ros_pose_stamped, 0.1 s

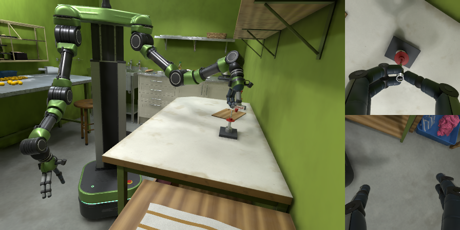R 563 -246 585, 29 20 -94, 95 -21 24, 126, tips 0 -75 146, 12 74 147, -12 74 147. L 646 611 1004, -3 0 -100, 98 -17 -3, 2, tips 0 10 130, 12 -9 131, -12 -8 131. Base. Camera 1463 40 1236, -91 28 -30, 28 96 7
right_pose: {position: {x: 0.5635, y: -0.2464, z: 0.5852}, orientation: {x: 0.759, y: 0.627, z: 0.176, w: 0.015}}
right_gripper: {position: 0.1261}
right_thumb: {thumb_x: 0.0000, thumb_y: -0.0749, thumb_z: 0.1456}
right_index: {index_x: 0.0115, index_y: 0.0736, index_z: 0.1467}
right_middle: {middle_x: -0.0115, middle_y: 0.0736, middle_z: 0.1467}
left_pose: {position: {x: 0.6458, y: 0.6114, z: 1.0036}, orientation: {x: -0.766, y: -0.643, z: 0.010, w: 0.010}}
left_gripper: {position: 0.0018}
left_thumb: {thumb_x: 0.0000, thumb_y: 0.0100, thumb_z: 0.1300}
left_index: {index_x: 0.0115, index_y: -0.0094, index_z: 0.1309}
left_middle: {middle_x: -0.0115, middle_y: -0.0084, middle_z: 0.1310}
base: {forward: 0.0000, left: 0.0000, turn_left: 0.000}

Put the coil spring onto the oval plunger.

right_pose: {position: {x: 0.5633, y: -0.2463, z: 0.5854}, orientation: {x: 0.758, y: 0.627, z: 0.177, w: 0.015}}
left_pose: {position: {x: 0.6459, y: 0.6133, z: 0.9792}, orientation: {x: -0.766, y: -0.643, z: 0.010, w: 0.009}}
left_gripper: {position: 0.0000}
left_thumb: {thumb_x: 0.0000, thumb_y: 0.0082, thumb_z: 0.1291}
left_index: {index_x: 0.0115, index_y: -0.0082, index_z: 0.1302}
left_middle: {middle_x: -0.0115, middle_y: -0.0065, middle_z: 0.1299}
base: {forward: -0.0001, left: 0.0001, turn_left: 0.000}
